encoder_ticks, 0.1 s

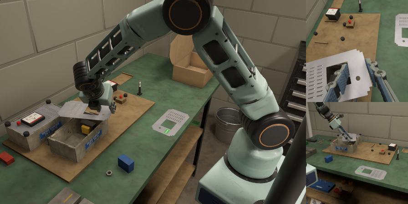R joints -46 35 -21 103 142 -44 110, 564 105 152, 37 -49 -79, -80 -60 -1, 44. Torso joints 398. Base. Camera -85 584 691, 55 -64 -53, -74 -67 5
1530,2449,1809,3219,3666,1545,3297,44,398,0,0,2048

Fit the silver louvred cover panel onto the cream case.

1489,2495,1826,3163,3727,1442,3383,35,398,0,0,2048
